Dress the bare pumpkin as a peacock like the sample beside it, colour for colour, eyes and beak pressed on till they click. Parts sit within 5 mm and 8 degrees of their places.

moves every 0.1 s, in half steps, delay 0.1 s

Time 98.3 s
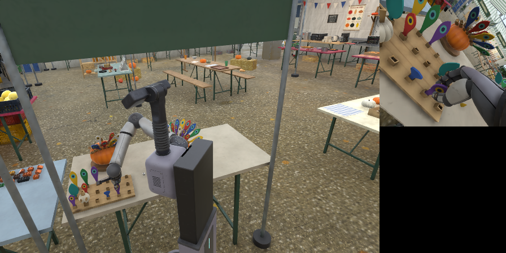C525 R380710500500600499466501594011t513525604i520549605m505547605r491534555e416621531

Rt500504501i500495500m500496500
Ri500495500
Rt500503500m500499500
Rt501512495i498495497m500493496r500500499
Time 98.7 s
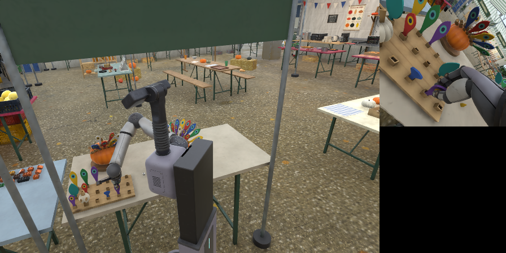C525 R380710500500600500466501594003t513528605i521544606m505543606r491534555e416621531

Rt503524488i497490494m499488492r500500497
R501498498t504532482i496486492m498484489
R501484498t504531484r500500498
R501466498i496486493r500500498
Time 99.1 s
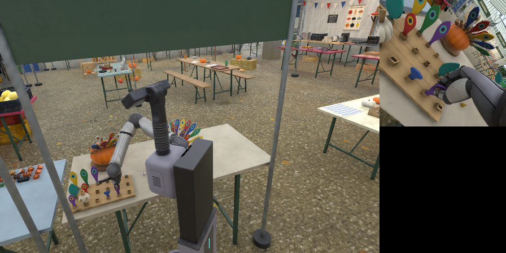C525 R380709500500600500466501594000t513531603i519543604m505542605r491534553e416620531

R500440500r500500498
R500416504i497485492r500500498e535458515
R495392516502500501500e551448525
R490376531502498504500r500501498e564446533
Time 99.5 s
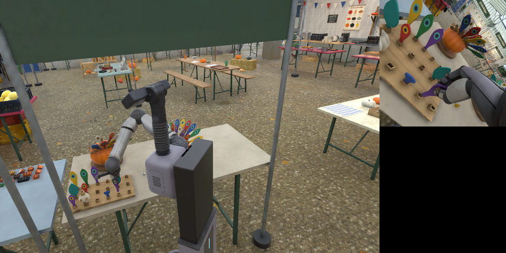C525 R380699501500600500466500594000t513531604i519543605m505542605r491534551e420616532

R481370552504496505500e574448540
R475374569506496506500e579458543
R469384587506496506500i497485493r500501498e577472544
R466394599506494509500e574482544
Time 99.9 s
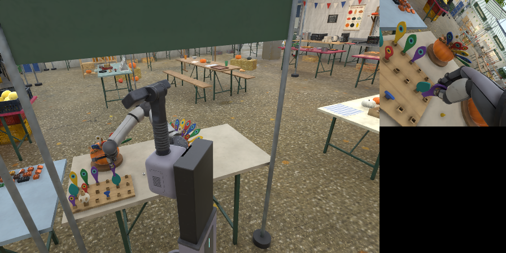C525 R376674513497600502464497593000t513531604i519543605m505542605r491535548e435606541

R463402607506494509500e568492543
R461408610508494510500t503529484i498483491r500501499
R459414614508492510500
R460418616508492510500
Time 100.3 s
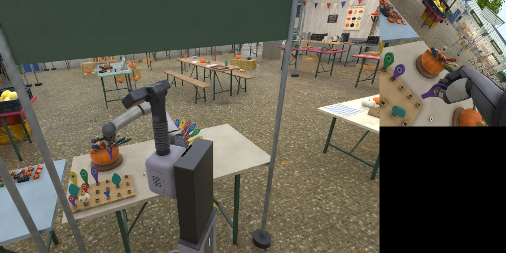C525 R369658532491599505460491591000t514531604i519544605m505542605r491536547e446605548

R457424620508492510500
R458428623508492510500e524514522
R457434624510492511500e513518520
R455440628510492511500t501529484i497484492e505520518
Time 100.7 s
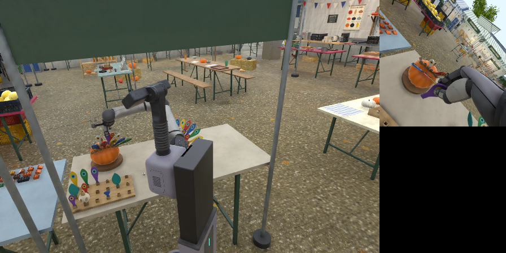C525 R361645554485598509457485589000t514531604i519544605m505542605r491537547e451607551

R453456627509492513500e495522516
R450476624509492513500e484526514
R449510614508494510500e475534513
R447544599506494509500
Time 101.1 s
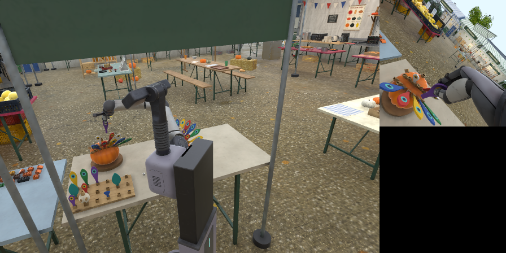C525 R353640576478597512454479586000t513531604i519544605m505542605r491537547e449611554

R451576578506496506500
R455594557504496505500
R463594536
R473580521
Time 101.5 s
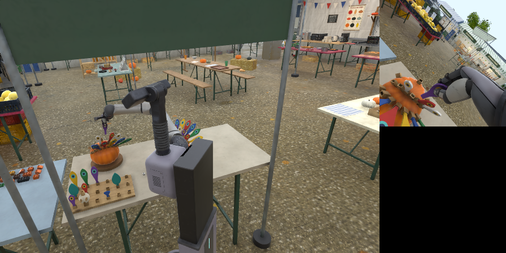C525 R344655588476596514453476585000t513531604i519544605m505542605r491537547e442618555

R482562510
R489546502
R493530500
R496518500
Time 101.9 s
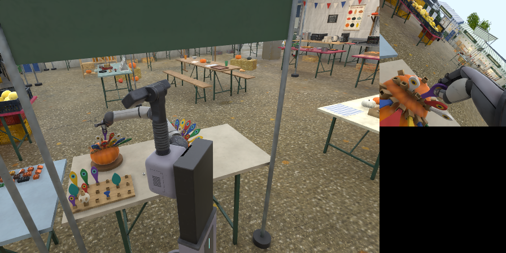C525 R342664590475596514452475584000t513531604i519544605m505542605r491537547e439622555

hold
R501502498t500528485i497485492m498485491
hold
hold
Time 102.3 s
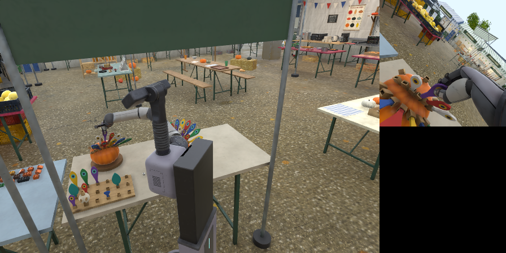C525 R341666590475596514452475584000t512531603i519543605m506542605r491537547e439622555

Ri497486493m498483489
hold
hold
Ri498484492
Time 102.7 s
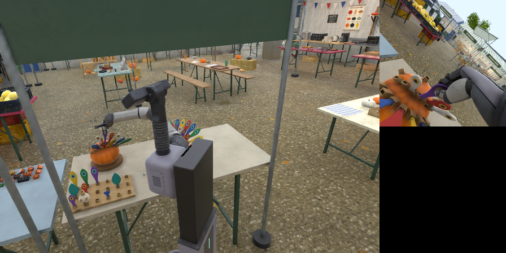C525 R341666590475596514452475584000t512532603i517544605m505543606r491537547e439622555

hold
R500496496
Ri497487493
hold
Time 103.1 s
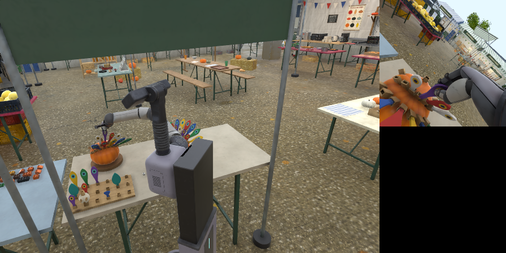C525 R341666590475596514453475584000t511531603i520543605m505543606r491537547e439622555

Ri496489494
Rt503529485i496491496m498482488
Ri497487494
R502498497502502501500i499483492
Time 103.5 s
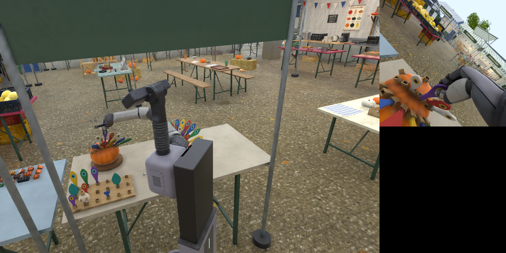C525 R341666590475596514453475584000t511532603i519543605m505543606r491537547e439622555

R500502496510506504500t503528485i497487493e497504501
R496506495517512506500i497490495m498481487
R494510494520514506500
R493512496514510504500i496492496
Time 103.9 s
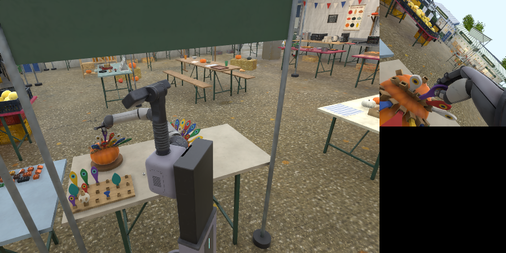C525 R341667590474594523458468585000t511531603i522541604m505543606r491537547e438623555

R495512497t504529485i495493497
R498512499
R498512499t505529485i496489495
R498510499t505528485i497486493
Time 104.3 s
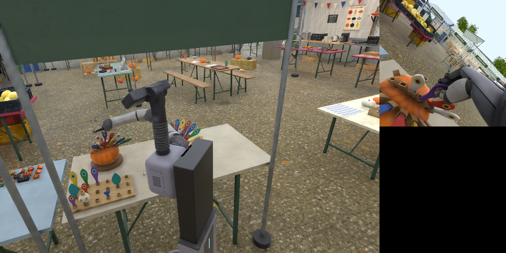C525 R340669591473593526460465585000t511532603i519544605m505543606r491537547e436623554

R496514500
R494518501500500500500i497485492
R498498499i499483491m499482488
hold
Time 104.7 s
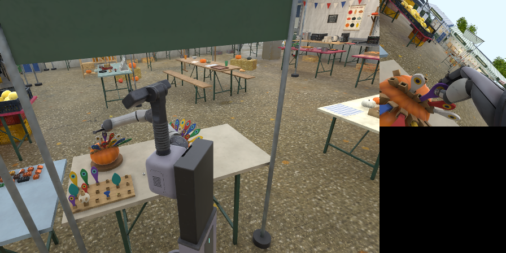C525 R340670591473593526460464585000t513532603i519544605m505542605r491537547e436624554

Ri497485493
hold
hold
R502498497t502527486i498482491
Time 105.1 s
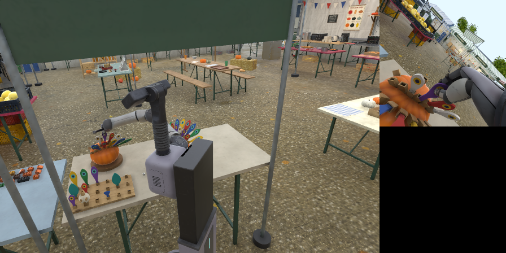C525 R340669591473593526460465585000t513532603i517545605m505542605r491537547e436623554

R502496497
R502492497
R503486495i497486493
R503484495
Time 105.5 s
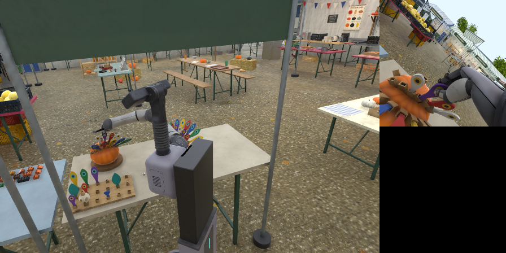C525 R340668591473593526460465585000t513531603i520544605m505542605r491537547e436623554

R505484496
R505486496
hold
R502492497
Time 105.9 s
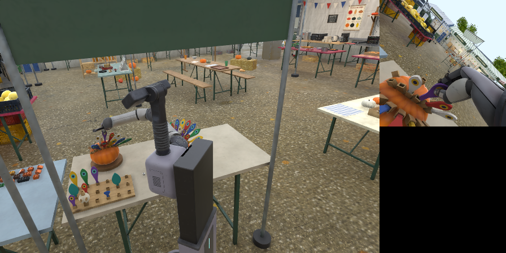C525 R341666590473593526460465585000t513532603i519544605m505542605r491537547e437622554

hold
hold
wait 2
R502498497500498500500
R502500497503488502500
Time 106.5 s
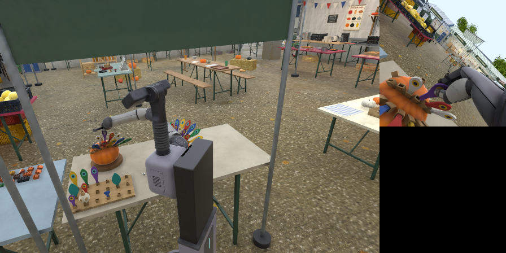C525 R341666590473593526460465585000t513532603i519544605m505542605r491537547e437622554

R501502498506478502500t501527486
R500504500508470503500
R500506500508470503500
R500508500505478503500
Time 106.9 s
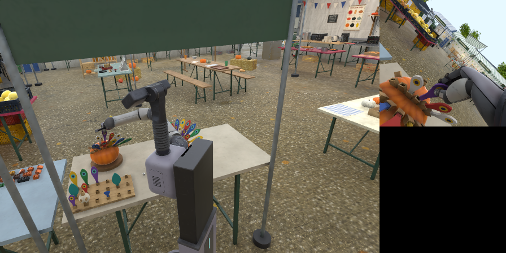C525 R340667590469592525450462578000t512532603i519544605m505542605r491537547e441622556

R498510499
R497512498
R497512498
R497512498
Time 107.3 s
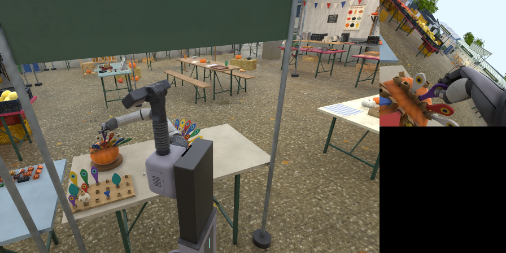C525 R340668591466591524445460573000t512532603i519544605m505542605r491537547e442623557

R498512499
R498512499
R497512501
R496512500
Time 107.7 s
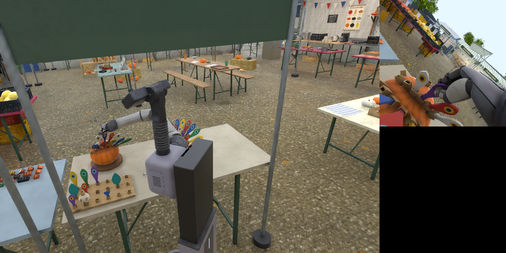C525 R339671591466591524445460573000t512532603i519544605m505542605r491537547e441624557

R498512499
R498508499
hold
hold
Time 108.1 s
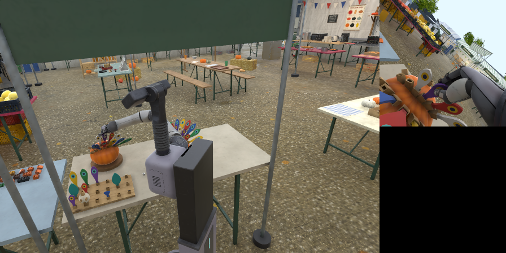C525 R339673591466591524445460573000t512532603i519544605m505542605r491537547e440625557

hold
R499500497t499516494i499492497m499490494
Rt500502500i500499500m500499500
Rt500499500i500501500m499501500
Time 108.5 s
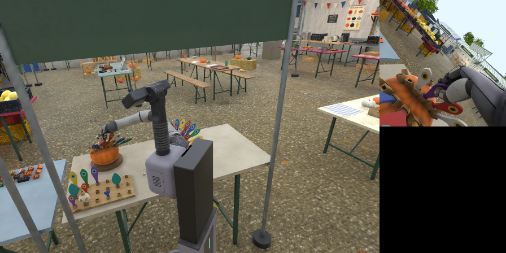C525 R339673591466591524445460573000t512531604i519544605m507542605r491537547e440625557

Rt500498500i500503500m498502500
R501498498t500497499i500504499m499503499
R502496497t500494500i500508500m500510500r500499502
R502492497t500486500i500515500m500517499r500498505
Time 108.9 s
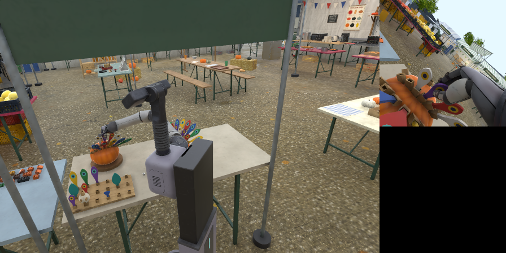C525 R339674591466591524445460573007t513528604i519548605m505546605r491537547e440625557

R503488495t500489501i500514501m500516500r500498505
R505480496i500509500r500499505
R509470494m500504500r500499504
R514450490e521484504
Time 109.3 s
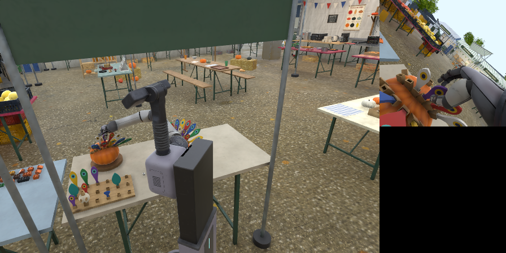C525 R339672591466591524445460573034t512516605i519562606m505563605r491534553e441624557

R522432483e530476505
R536418466499498497500r500500501e544466504
R551418445497498493500e554460504
R569428421495496490500
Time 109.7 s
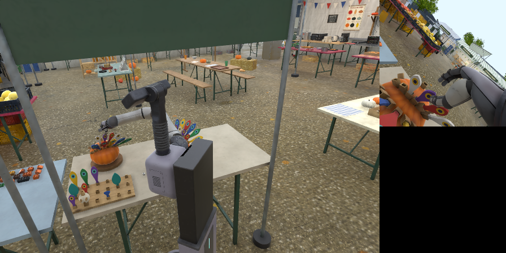C525 R343660588467591524444460573035t512515605i519563605m505563605r491534555e448619558

R580442404491494487500
R587454392492494486500
R589464386491494485500
R588470383492494483500e557480500
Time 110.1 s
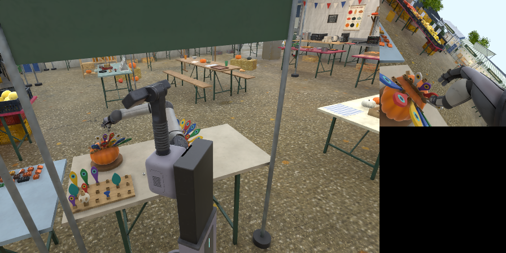C525 R357651571472594519440467573035t512515605i519563605m505563605r491534555e460613558

R588472383490494482500
R588472383490494482500
R590472384489492484500
R591472382491492485500
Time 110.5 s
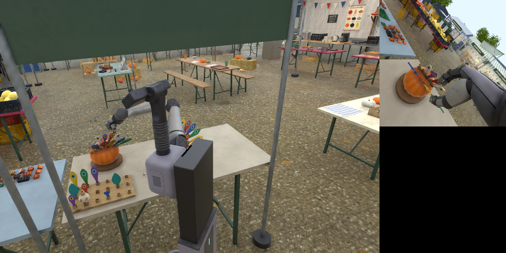C525 R371646554480597514435476572035t512515605i519563605m505563605r491534555e466610558

R591472382491494485500e527480487
R588472383490494482500e514486490
R587474382490494482500e506486490
R584476385490494482500e498486489
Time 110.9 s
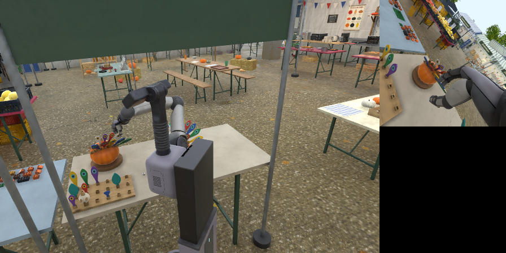C525 R389641531489599507430487570035t512515605i519563605m505563605r491534555e472606555

R584482390491494485500e496480483
R574494402492494486500e496478483
R560506420493496489500
R540518445494496491500
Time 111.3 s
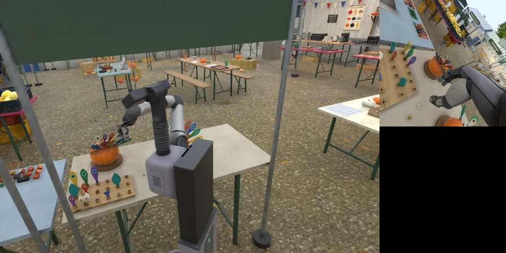C525 R401639515496600503427495568035t512515605i519563605m505563605r491534555e472604553

R521522466
R509518482
hold
hold
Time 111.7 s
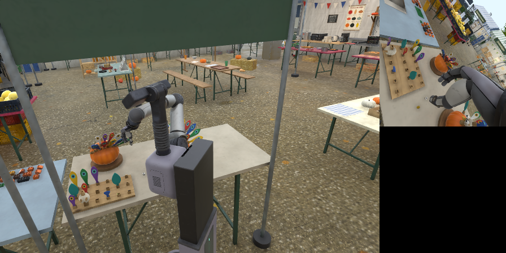C525 R407642508500600500426500567035t512515605i519563605m505563605r491534555e472602552

R499500497
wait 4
R497502498
hold
hold
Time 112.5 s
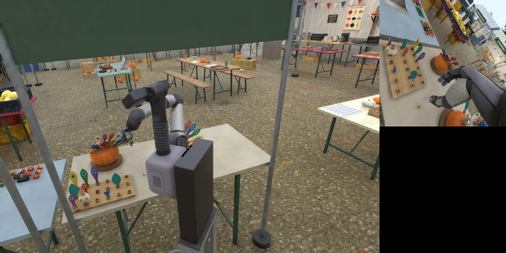C525 R407642508500600500426500567035t512515605i519563605m505563605r491534555e472602552

hold
hold
B498499497
B491496489
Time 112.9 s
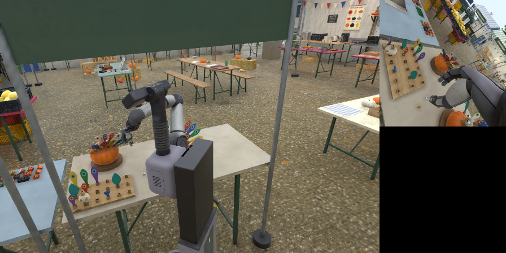C525 R407643508500600500426500567035t512515605i519563605m505563605r491534555e471602552

B481492478
B471488466
B462485455
B454483445
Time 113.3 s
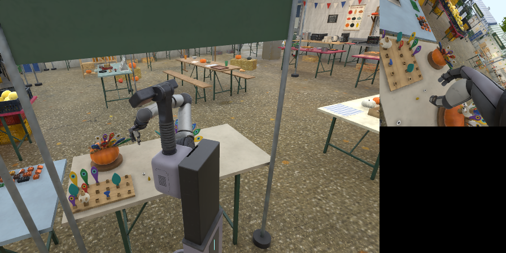C525 R420643512500600500431500572035t512515605i519563605m505563605r491534555e485602551

B447481438
B442479432
B438478427
B436477424
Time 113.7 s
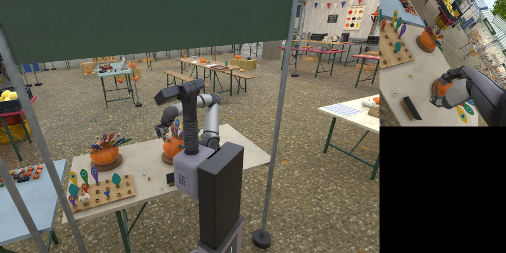C525 R463643518500600500449500586035t512515605i519563605m505563605r491534555e537602541

B436477424
B438478426
B441479430
B446481436
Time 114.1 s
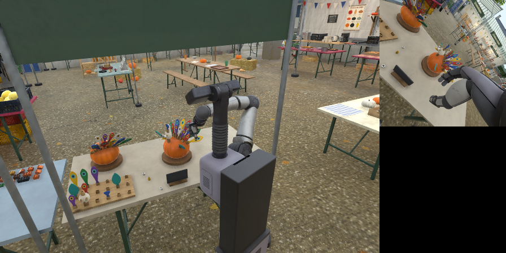C525 R505643514500600500469500595035t512515605i519563605m505563605r491534555e583601520

B452482443
B459485452
B468487462
B478491473
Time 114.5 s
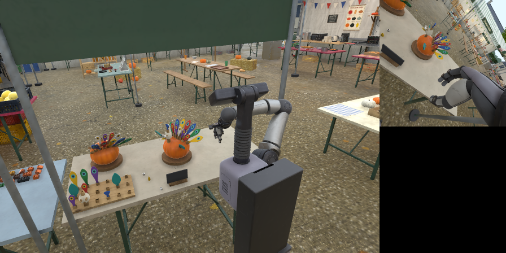C525 R531642507499600500482500598035t512515605i519563605m505563605r491534555e605601505

B488495485
B495497493
B497492490
B493483479
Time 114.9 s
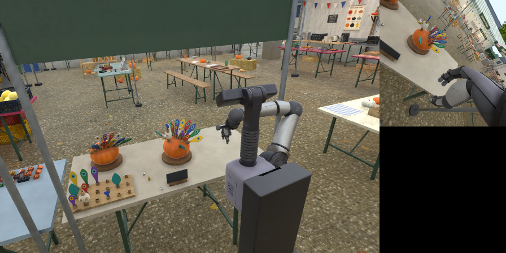C525 R538643505500600500487500599035t512515605i519563605m505563605r491534555e617602496

R507498500500500500500 B486473466
B480464455
B476456445
B473451437
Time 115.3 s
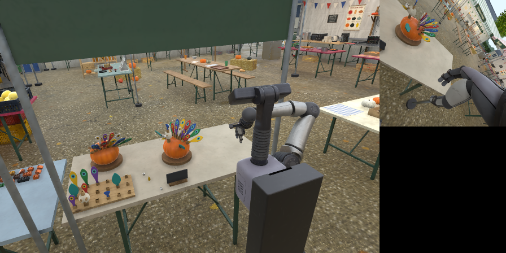C525 R561643505500600500497500600035t512515605i519563605m505563605r491534555e633602490

B470447431
B468444426
B466441424
B466441423
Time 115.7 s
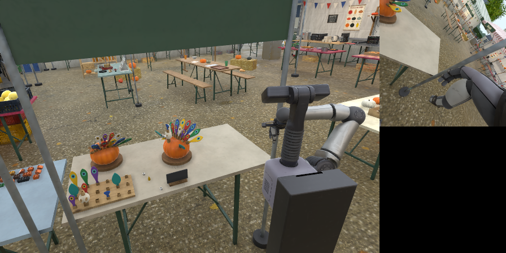C525 R604643499500600500518500598035t512515605i519563605m505563605r491534555e671602470

B467443425
B469446429
B472450435
B476455442
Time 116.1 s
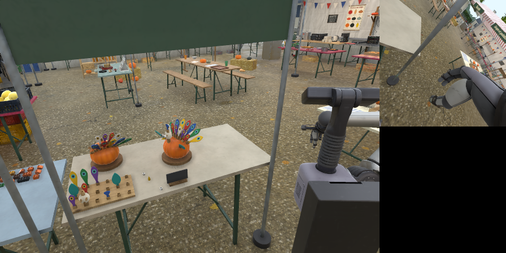C525 R652643480500600500541500591035t512515605i519563605m505563605r491534555e713601432

B480462452
B484471462
B489480474
B495489486
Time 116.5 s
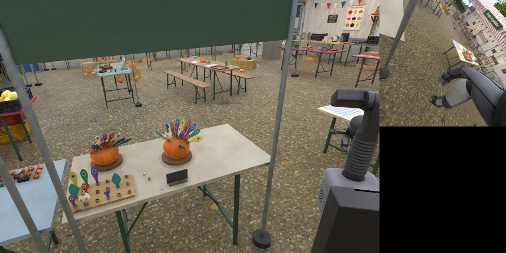C525 R673642466500600500552500585035t512515605i519563605m505563605r491534555e728601412

hold
hold
hold
hold
